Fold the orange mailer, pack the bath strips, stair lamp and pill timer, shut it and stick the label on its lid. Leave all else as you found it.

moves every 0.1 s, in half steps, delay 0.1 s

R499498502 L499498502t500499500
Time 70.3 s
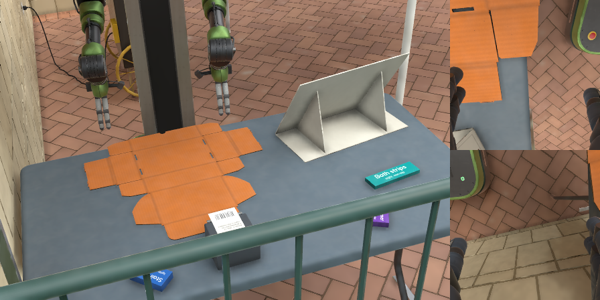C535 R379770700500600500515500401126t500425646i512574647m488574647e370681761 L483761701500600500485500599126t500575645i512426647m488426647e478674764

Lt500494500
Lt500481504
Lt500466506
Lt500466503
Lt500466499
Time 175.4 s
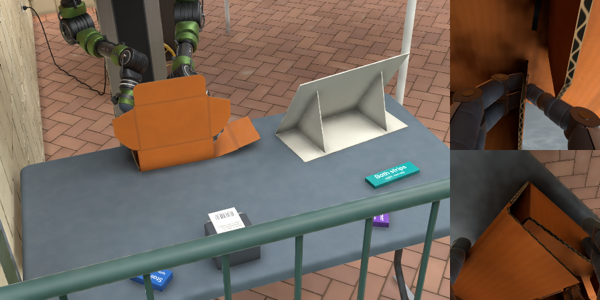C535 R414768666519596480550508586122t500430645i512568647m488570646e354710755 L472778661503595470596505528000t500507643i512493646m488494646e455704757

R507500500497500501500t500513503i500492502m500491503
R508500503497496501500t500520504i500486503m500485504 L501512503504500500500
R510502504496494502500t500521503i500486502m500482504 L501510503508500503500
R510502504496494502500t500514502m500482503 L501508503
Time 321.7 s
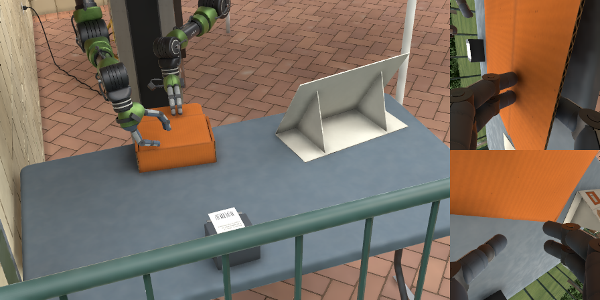C535 R439753636567571521550435557040t500471645i512528647m488528646e378700714 L444763685515553416491585552016t500517645i512484647m488484647e478710799

R526524507490494497500
R505522512473506495500
R497520514466510491500
R497520514466510491500 Li500502500
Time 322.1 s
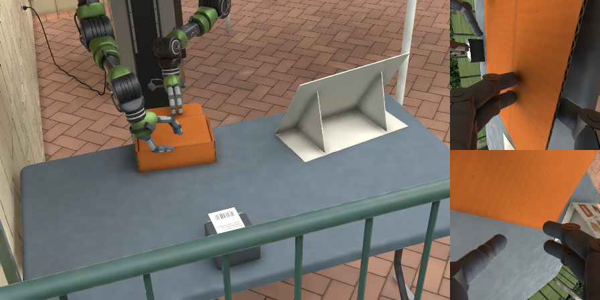C535 R446757636565570528544434561040t500471645i512528647m488528646e382697710 L444763685515553416491585552016t500517645i512484646m488484647e478710799

R499518511468510492500
R501512507478506495500
R500506504
L499500502i500501500
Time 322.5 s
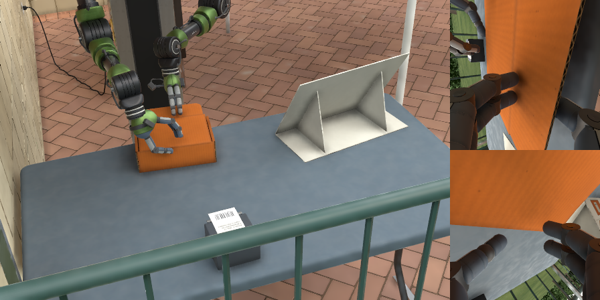C535 R445760637569571512545444569040t500471645i512528647m488528646e378703721 L444763685515553416491585552015t500517645i512485647m488485646e478710799

Lm500501500
Li500500499
R499498502
hold
Lm500500499
R499496502 Li500500501
Lm500500499
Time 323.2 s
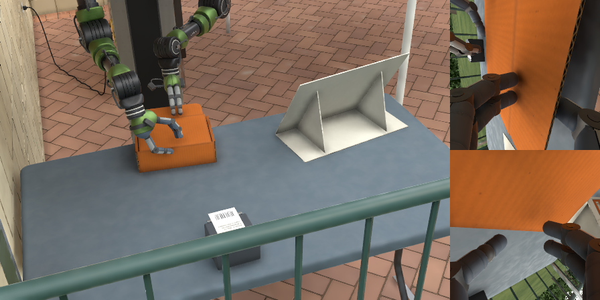C535 R445761637570571511545445570040t500471645i512528647m488528646e378704722 L444763685515553416491585552016t500517645i512485646m488485646e478710799

Lm500500501
Lm500500501
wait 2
R498512512498502499500
R498522521496504498500 L498498504
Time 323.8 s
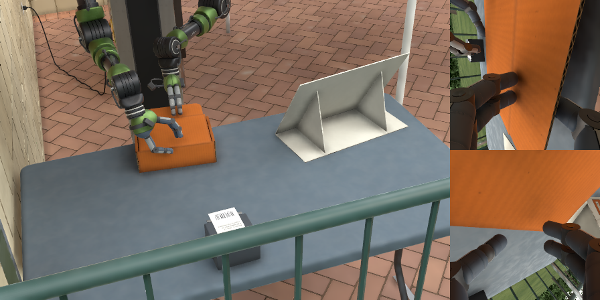C535 R445760637570571511545445570040t500471645i512528647m488528646e378704722 L444763686515553416491585552016t500517645i512484647m488484647e478710799

R499526524 L486498513503500499500
R500520518 L474500527504500500500i500500499
R500512509 L467502537506500501500
L469508540
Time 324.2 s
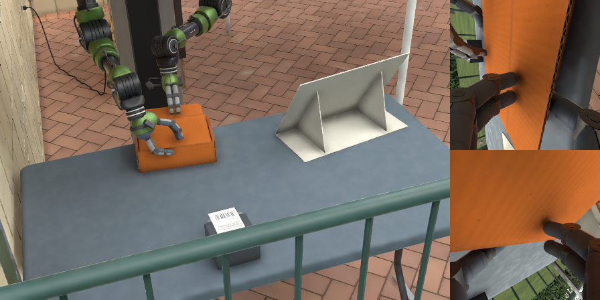C535 R445764640571570508546446570040t500471645i512528646m488528646e377705725 L442763688515554417491584553016t500517645i512484647m488484647e478710799

L479518539
Rt500499500 L488528532
L495528518i500500501
L499524502
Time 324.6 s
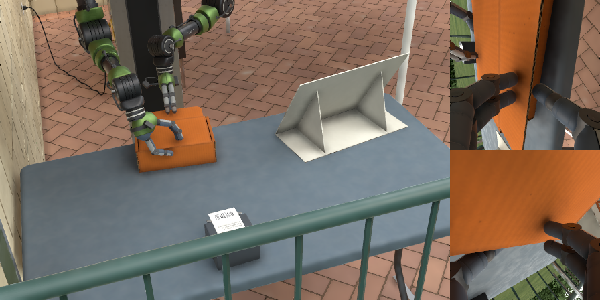C535 R445764640571570508546445570041t500471645i512528646m488528646e377705725 L438766694515555418491583555017t500517645i512483646m488483647e481710800

L502522492494500499500m500502499
L502524488486500497500
L502524483480500496500i500503499m500503499
Rt500501500 L503524481477500497500
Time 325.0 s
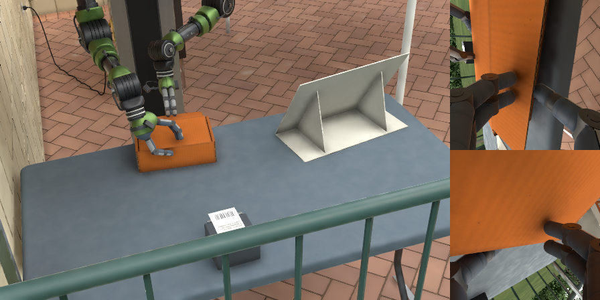C535 R445764640571570508546446570041t500470645i512529646m488528646e377705725 L438770693515551415491586550017t500517645i512483647m488483647e481710800

L503516486481500497500
Ri500499500 L501510489
Lt500496499
Lt500493498i500503500m500503500
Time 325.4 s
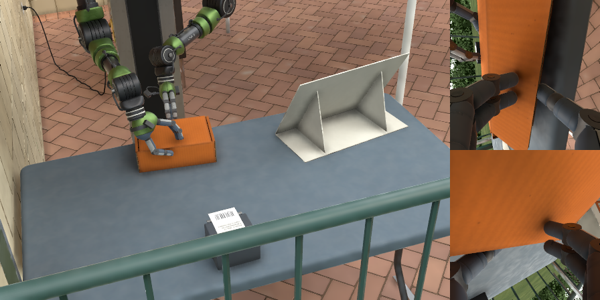C535 R445764640571570508546446570041t500470646i512529646m488528646e377705725 L439772691516542411493591541017t500519646i512485646m488485646e482710800

Rt500502500i500498501
hold
L499506497504500500500
Ri500498500 L499512502508500502500
L499516502i500503499m500503499
L499518497502502501500
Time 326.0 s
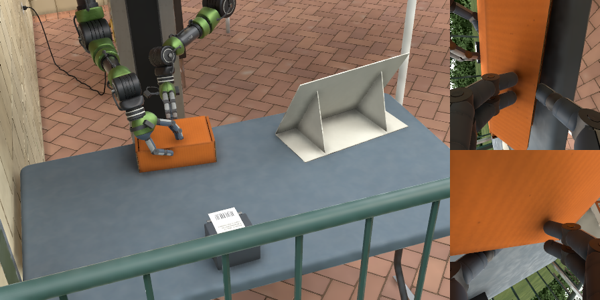C535 R445764640571570508546446570041t500470646i512528647m488528646e377705725 L439772692516542411493591542017t500517646i512483646m488483646e482710800

L499516493498502499500
L500510491
Rt500502499 L500504491t500494497i500508498m500508498
Lt500493497
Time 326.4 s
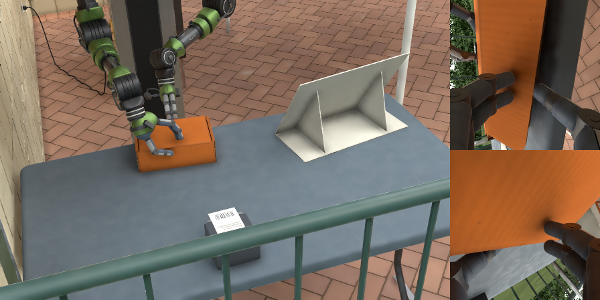C535 R445764640571570508546445570041t500471646i512529647m488528646e377705725 L439774692515541410493591541020t500517646i512480647m488481647e482710799

Lt500492497i500509498m500509498
Ri500497500 Lt500491497
Lt500490496i500510497m500510497
hold
R500504504501498503500 L499504493500500500500t500488495i500511497m500511497
R498500504505494503500t500503500 L500504487492498498500
R496496503512488504500 L500504482481498497500t500487495i500512497m500512497
R497494501514486503500 L501494478480500496500t500486494i500513496
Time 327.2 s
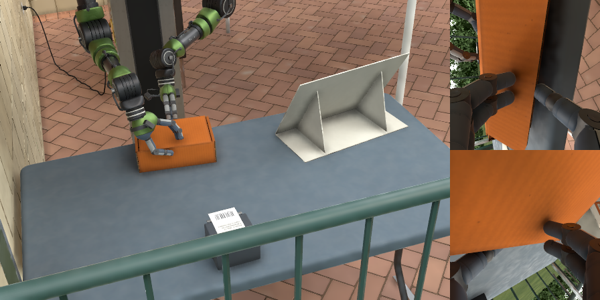C535 R445764640570570510545445570041t500470645i512528647m488528646e377705724 L439774691516539409493592539019t500517645i512481646m488482646e482710799

R497494501518484505500i500500499 L501482478480500496500t500485494m500513496
R498494504520488504500t500506499i500502500 L501466476481500497500i500513496
R497492505524492506500t500508498 L501456476483500498500t500485494
R499492506528496508500t500510498 L502448471488500498500t500487495i500507499
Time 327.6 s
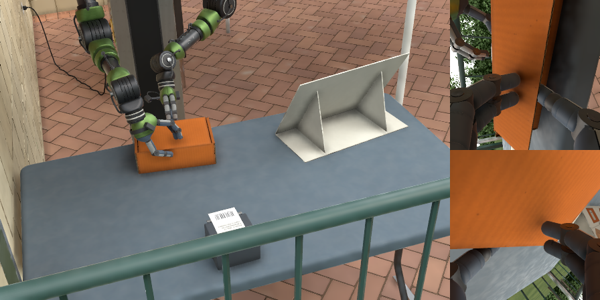C535 R445763639568570521541440569045t500466646i512527646m488528646e379702718 L439771689517527405495596527010t500515644i512488644m488488644e483710799

R500494504529498509500t500513498 L503446470492500498500t500492497i500502501m500502501
R501494503529498509500t500513498 L503446470t500498499i500499501m500498501
R502492501527498510500t500512498 L503448470t500501500i500497501m500497502
R503492499525498509500t500510498 L504456471500500500500t500503501i500496502m500496502
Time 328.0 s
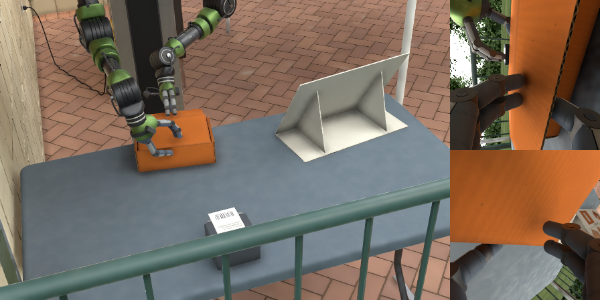C535 R445762639565569533542432561041t500470646i512528647m488528646e382697710 L440763685517521404496598521002t500510643i512491644m488491643e482710799

R501492498520500509500 L504466471504500502500t500502502
R500494500511506506500t500503499 L503478477510500503500t500506503i500495502m500495502
R499496502499512502500t500499500 L501488485519500503500
R500498504 L502494492523500503500
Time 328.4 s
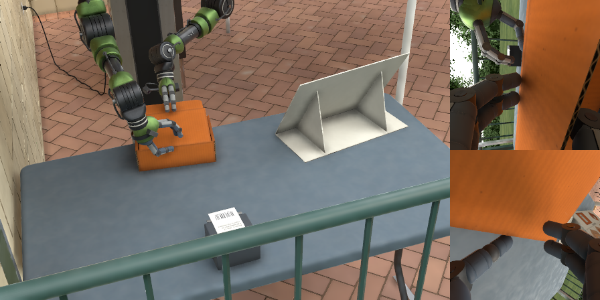C535 R445761639561568541545428552033t500478644i512528647m488528646e385691703 L440757679517524404496597523010t500514645i512487646m488487646e480710799

Rt500496501 L501496494525500504500
Rt500494501
Rt500494501
Rt500495501
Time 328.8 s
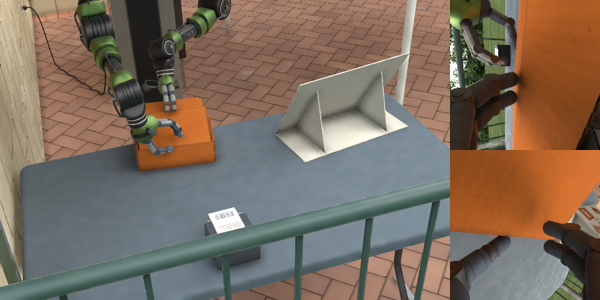C535 R445761639563568537547429551036t500475645i512528647m488528646e384693705 L441757678516536408494593535016t500517646i512484646m488484647e477711797

Rt500498501 L499500502502500501500
hold
hold
hold
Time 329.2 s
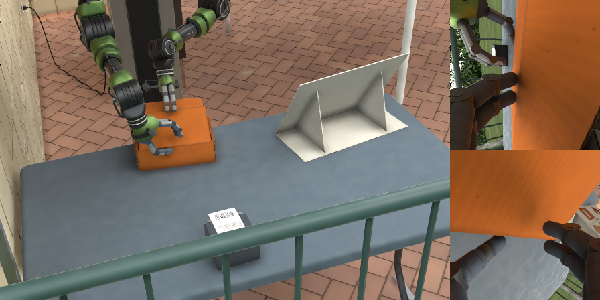C535 R445761639563568537547428551041t500470646i512528647m488528646e384693705 L441757678516537409493593537016t500517646i512484646m488484647e477711796

L494496528
L489494555
L485492576
L484492582
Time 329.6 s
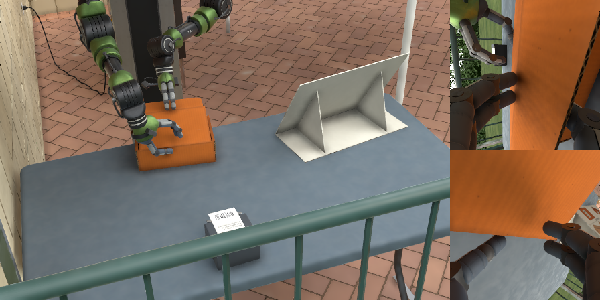C535 R445761639563568537547428551040t500470646i512528647m488528646e384693705 L440756683516538409493593537017t500517646i512484647m488483647e479710798

L485492580503500499500
L486492574504502500500
L489488560512504502500
L490484544519504503500
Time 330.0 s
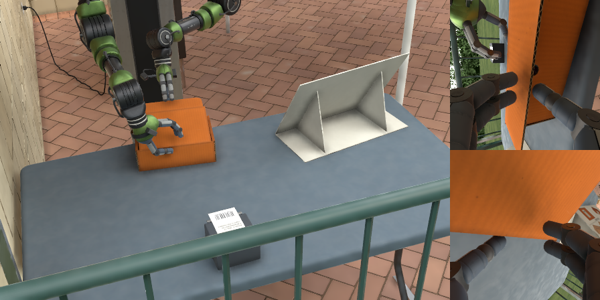C535 R445761639563568537547428551040t500471646i512528647m488528646e384693705 L437755696515539409493592539016t500517646i512484646m488484647e487708803

L495486527517504502500
hold
hold
hold
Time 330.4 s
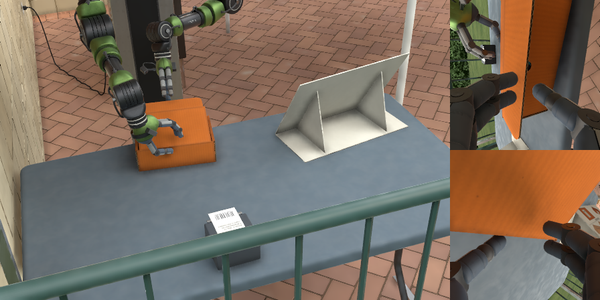C535 R445761639563568537547428551040t500471646i512528647m488528646e384693705 L436753700513547413493588546016t500517646i512484646m488484647e489708804

hold
L497502501491500500500t500494500i500505500m500505500
L498504499481500497500
L498506499475500496500t500494500i500505500m500505500
L500506500472500497500t500494500i500505500m500506500
